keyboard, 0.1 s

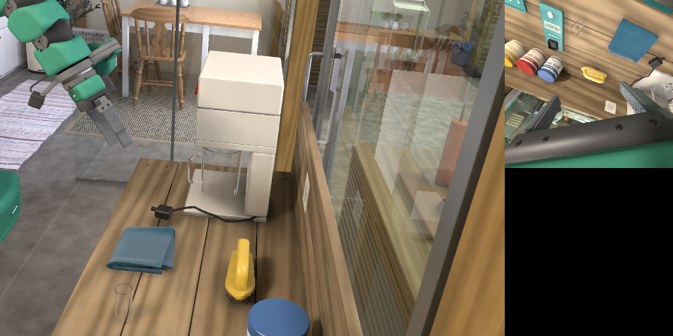R -212 405 928, 56 82 -10, -40 37 84, 110. Camera 1579, 4 43 90, 100 -10 0

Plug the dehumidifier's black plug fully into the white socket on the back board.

> d2 f8 w9 i1 e1
